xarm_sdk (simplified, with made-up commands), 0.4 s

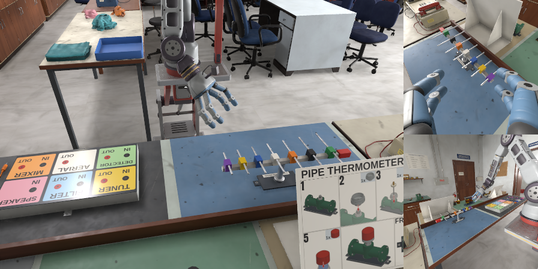R 750 66 201, 43 56 -70, 79 -62 -1, 97, tips 18 -57 147, 18 56 147, -18 56 147, -18 -56 147. Base. Camera 1507 -142 681, -80 14 -59, 18 98 0
arm.set_servo_cartesian([750.1, 65.9, 201.4, -179.3, -45.4, 51.6])
arm.set_gripper_position(655)
arm.move_thumb(18.4, -56.8, 146.9)
arm.move_index(18.4, 56.5, 147.0)
arm.move_middle(-18.4, 55.9, 146.8)
arm.move_ring(-18.4, -56.3, 147.1)
base.move(0.0, 0.0, 0.0)

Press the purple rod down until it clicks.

arm.set_servo_cartesian([731.1, 64.6, 209.6, -179.1, -44.4, 47.5])
arm.set_gripper_position(850)
arm.move_thumb(18.4, -72.4, 146.9)
arm.move_index(18.4, 73.6, 146.5)
arm.move_middle(-18.4, 73.4, 146.0)
arm.move_ring(-18.4, -73.4, 146.7)
base.move(0.0, -0.2, 0.0)
